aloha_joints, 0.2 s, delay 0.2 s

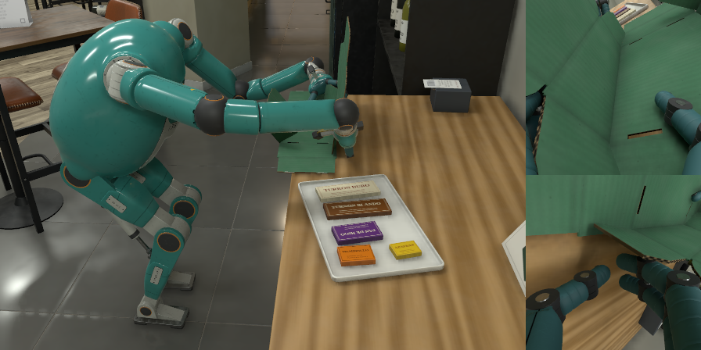R joints 106 65 -70 56 137 -73 -96, 671 -204 825, 7 73 -68, -25 67 70, 6, tips 0 -12 144, 12 11 146, -12 13 146. L joints 63 28 7 85 92 -77 -2, 619 87 820, 22 -95 -20, -84 -9 -53, 89, tips 0 50 146, 12 -57 147, -12 -54 147. Torso joints 309. Base. Camera 615 -1523 1487, -12 86 -50, 99 11 -3
[1.097, 0.483, 0.129, 1.477, 1.610, -1.351, -0.030, 0.70, 0.000, 0.050, 0.146, 0.012, -0.057, 0.147, -0.012, -0.054, 0.147, 1.843, 1.140, -1.230, 0.986, 2.393, -1.273, -1.675, 0.05, 0.000, -0.012, 0.144, 0.012, 0.011, 0.146, -0.012, 0.013, 0.146, 0.309, 0.000, 0.000, 0.000]

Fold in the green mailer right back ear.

[1.087, 0.472, 0.121, 1.464, 1.580, -1.333, -0.088, 0.78, 0.000, 0.060, 0.145, 0.012, -0.057, 0.147, -0.012, -0.055, 0.147, 1.919, 1.314, -1.317, 1.465, 2.206, -1.103, -1.393, 0.09, 0.000, -0.015, 0.145, 0.012, 0.014, 0.147, -0.012, 0.014, 0.147, 0.306, 0.000, 0.000, 0.000]
